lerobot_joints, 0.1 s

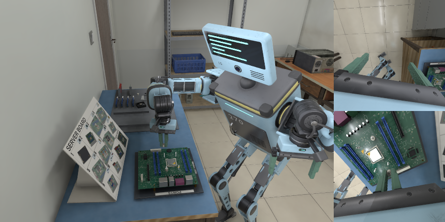R joints 128 26 -83 91 -85 99 19, 541 -108 108, -1 0 -100, 72 -70 -1, 11. L joints 153 75 -87 117 114 -115 93, 381 380 224, -1 0 -100, 71 -71 -1, 110. Torso joints 323. Base. Camera 1019 610 751, -50 -72 -48, -82 57 -1
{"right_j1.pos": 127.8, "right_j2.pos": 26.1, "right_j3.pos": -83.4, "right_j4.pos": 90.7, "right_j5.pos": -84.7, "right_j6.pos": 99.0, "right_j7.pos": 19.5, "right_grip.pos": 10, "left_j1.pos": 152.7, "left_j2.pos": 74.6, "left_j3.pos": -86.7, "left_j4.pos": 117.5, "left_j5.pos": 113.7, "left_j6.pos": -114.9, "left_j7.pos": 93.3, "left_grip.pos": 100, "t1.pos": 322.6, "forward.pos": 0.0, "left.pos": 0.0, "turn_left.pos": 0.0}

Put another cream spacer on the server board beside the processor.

{"right_j1.pos": 125.3, "right_j2.pos": 25.5, "right_j3.pos": -84.1, "right_j4.pos": 90.2, "right_j5.pos": -86.8, "right_j6.pos": 96.8, "right_j7.pos": 19.2, "right_grip.pos": 0, "left_j1.pos": 152.2, "left_j2.pos": 74.9, "left_j3.pos": -87.0, "left_j4.pos": 117.8, "left_j5.pos": 113.4, "left_j6.pos": -114.4, "left_j7.pos": 93.1, "left_grip.pos": 100, "t1.pos": 327.0, "forward.pos": 0.0, "left.pos": 0.1, "turn_left.pos": 0.0}
